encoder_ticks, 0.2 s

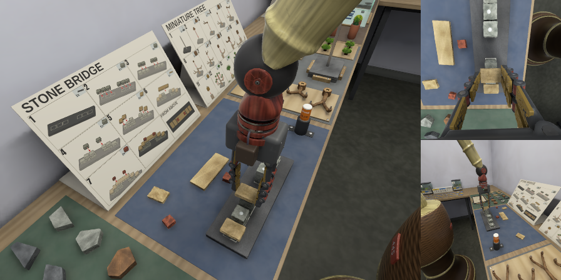R joints -8 9 41 101 -1 28 -82, 500 67 102, 1 -1 -100, -100 -2 -1, 45. Torso joints 265. Base. Camera 397 365 545, 39 -60 -70, -86 -51 -4
1953,2151,2517,3201,2036,2361,1114,45,265,0,0,2048

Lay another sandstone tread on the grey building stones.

1921,2164,2520,3191,2051,2354,1144,39,265,0,0,2048
